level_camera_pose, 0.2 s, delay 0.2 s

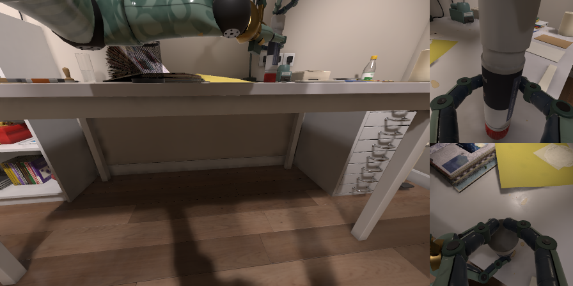R 151 -156 437, -50 57 65, 80 0 60, 2, tips 0 -7 96, 0 6 96. L 151 -82 433, 71 15 69, 70 0 -72, 24, tips 0 17 96, 0 -18 96. Head 39 23. Camera 753, 0 39 92, 100 0 0
R538461359450557565580500560002t500500500i500500500 L538480358571515569570500428024t500500500i500500500 E500500

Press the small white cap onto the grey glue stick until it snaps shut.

R539460358449553567580500561046t500479500i500521500 L538480358571515569570500428009t500472486i500537471
